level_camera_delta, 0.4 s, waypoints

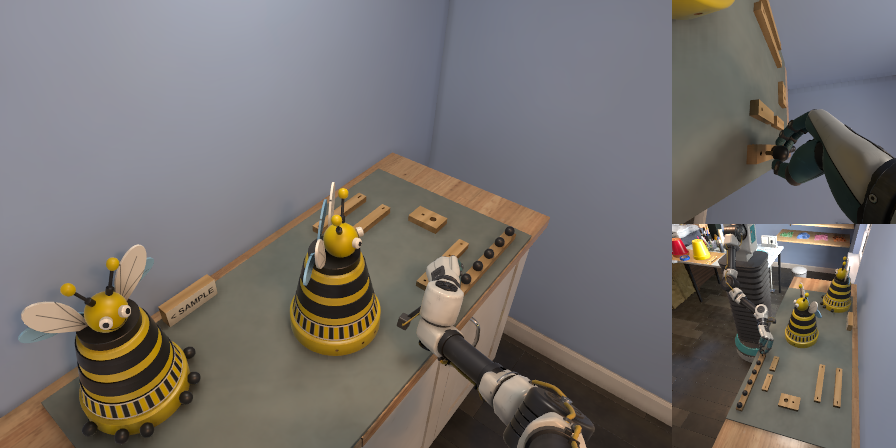R 271 860 822, 59 72 36, -30 -22 93, 20, tips 15 27 124, 23 62 125, 6 63 125, -10 42 57, -22 41 52. Base. Camera 928, -1 63 77, 100 1 0

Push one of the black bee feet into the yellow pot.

R500485495506518523485t500507498i499496499m500497499r500501499l500500499 B500500500
